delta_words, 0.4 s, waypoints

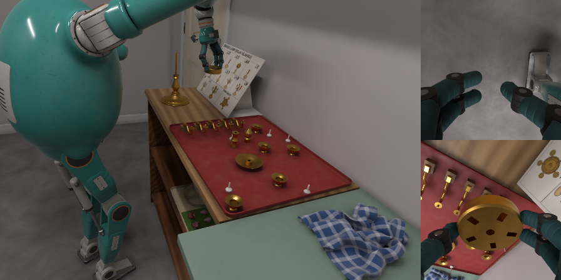R 30 253 1088, 24 96 -14, 55 -1 83, 64, tips 0 -43 146, 12 38 146, -12 39 147. L -603 888 1283, 0 100 1, 70 0 -71, 20, tips 0 19 146, 12 -18 147, -12 -18 147. Base. Camera 1314, 4 48 88, 100 -8 0

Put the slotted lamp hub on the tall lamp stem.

R left 97 up 29 away 132 cw 4 close 15t500521496i500483497m500482497 L right 0 open 1t500500500i500500500m500500500 B500500500
